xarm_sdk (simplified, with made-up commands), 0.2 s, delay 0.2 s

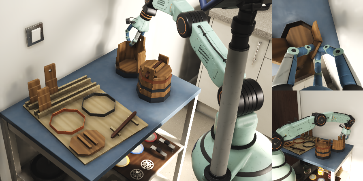R 678 -257 126, 27 28 -92, 67 -74 -3, 9, tips 0 -18 146, 9 5 144, -7 6 144. Base. Camera -325 1044 1079, 47 -64 -61, -77 -63 7
arm.set_servo_cartesian([678.2, -257.1, 125.7, -178.3, -22.9, 41.7])
arm.set_gripper_position(54)
arm.move_thumb(0.0, -17.9, 146.0)
arm.move_index(8.6, 5.4, 144.0)
arm.move_middle(-7.4, 5.9, 143.9)
base.move(0.0, 0.0, 0.0)

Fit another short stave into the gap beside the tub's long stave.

arm.set_servo_cartesian([678.1, -249.5, 198.0, -185.8, -22.3, 49.4])
arm.set_gripper_position(241)
arm.move_thumb(0.0, -27.8, 147.1)
arm.move_index(23.8, 13.7, 146.8)
arm.move_middle(-23.3, 13.2, 146.8)
base.move(-0.1, 0.2, 0.0)
